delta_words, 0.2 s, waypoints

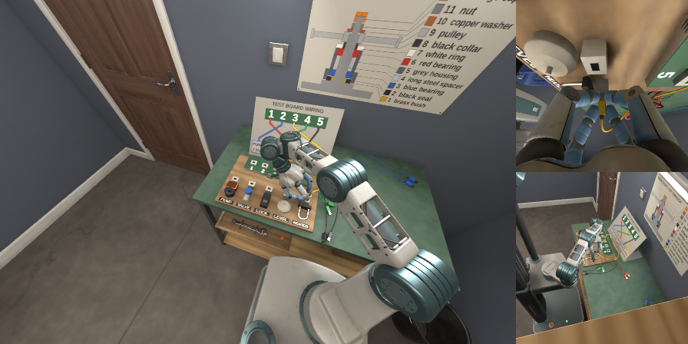R 195 633 372, 58 76 -29, 79 -44 43, 18, tips 0 -18 158, 19 0 157, 0 19 158, -20 0 158. Base. Head 20 52. Camera 707, 0 79 62, 100 0 0

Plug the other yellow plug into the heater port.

R down 2 tipaway 0 close 15t500500500i501500500m500483492r515500493 B500500500
